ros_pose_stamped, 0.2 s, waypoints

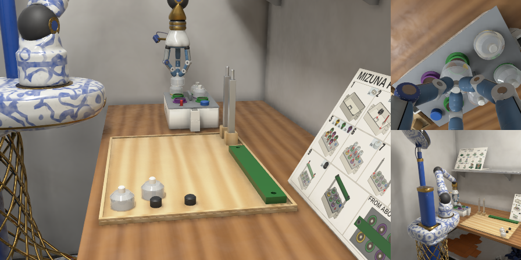R 475 217 171, -2 0 -100, 93 38 -2, 9, tips 0 -12 146, 11 7 145, -11 7 145. Base. Camera 315 -1283 394, 14 95 -28, 99 -15 0
pose: {position: {x: 0.4748, y: 0.2166, z: 0.1706}, orientation: {x: -0.558, y: -0.830, z: 0.005, w: 0.007}}
gripper: {position: 0.0091}
thumb: {thumb_x: 0.0000, thumb_y: -0.0120, thumb_z: 0.1458}
index: {index_x: 0.0109, index_y: 0.0067, index_z: 0.1451}
middle: {middle_x: -0.0111, middle_y: 0.0066, middle_z: 0.1454}
base: {forward: 0.0000, left: 0.0000, turn_left: 0.000}

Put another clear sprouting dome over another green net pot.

pose: {position: {x: 0.4747, y: 0.2170, z: 0.1698}, orientation: {x: -0.557, y: -0.830, z: 0.002, w: 0.007}}
gripper: {position: 0.0000}
thumb: {thumb_x: 0.0000, thumb_y: -0.0043, thumb_z: 0.1419}
index: {index_x: 0.0024, index_y: 0.0017, index_z: 0.1404}
middle: {middle_x: -0.0030, middle_y: 0.0008, middle_z: 0.1405}
base: {forward: 0.0001, left: 0.0002, turn_left: 0.000}
